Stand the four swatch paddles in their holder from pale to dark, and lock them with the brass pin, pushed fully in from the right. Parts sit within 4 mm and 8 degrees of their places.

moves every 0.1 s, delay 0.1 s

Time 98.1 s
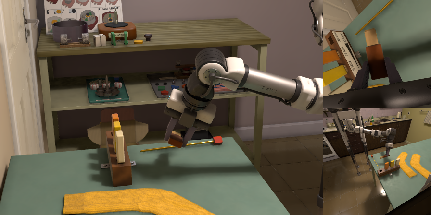C521 R507632534465590526590540483034e613606532

R485484529476520521500
R481484527475519519500e505509502
R478483524474518518500
R473484522472517517500
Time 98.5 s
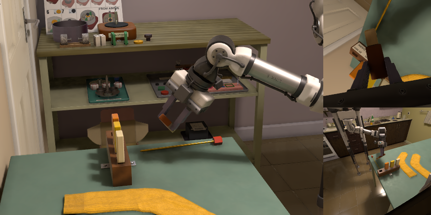C521 R501625547444582511564552443034e618610533

R470484519471516517500
R464485516470515516500
R458488513470514515500
R453493511471512513500
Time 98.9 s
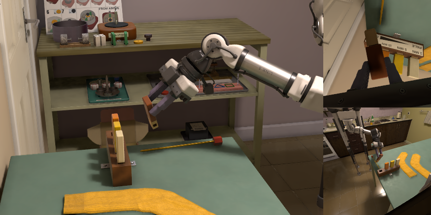C521 R489619555426567496535533412034e614609533

R453497507474509511500
R463499503481505508500
R475501500488503505500
R488501499494501502500
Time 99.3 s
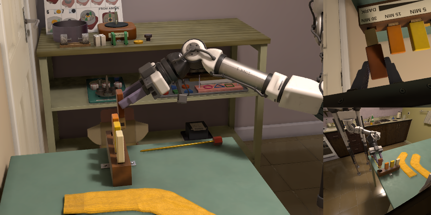C521 R470617560415550486518503402034e602608535

hold
R500500499
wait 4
R500500499
hold
hold
